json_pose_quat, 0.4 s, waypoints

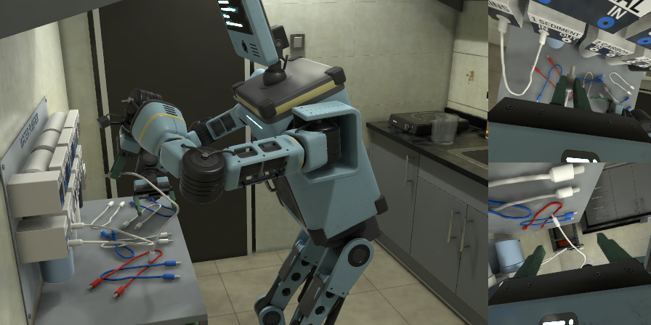R 444 -124 893, -6 91 -42, -100 -7 1, 100. L 558 59 1091, 44 -13 -89, 1 -99 15, 14. Base. Camera 529 1377 1532, -23 -92 -31, -97 25 -1
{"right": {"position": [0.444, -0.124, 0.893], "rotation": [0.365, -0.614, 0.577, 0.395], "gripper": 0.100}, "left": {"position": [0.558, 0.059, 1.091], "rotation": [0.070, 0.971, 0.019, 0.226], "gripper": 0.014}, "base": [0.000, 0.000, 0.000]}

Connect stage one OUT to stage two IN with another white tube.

{"right": {"position": [0.482, -0.115, 0.881], "rotation": [0.362, -0.621, 0.573, 0.395]}, "left": {"position": [0.558, 0.060, 1.075], "rotation": [0.071, 0.972, 0.019, 0.225], "gripper": 0.000}}
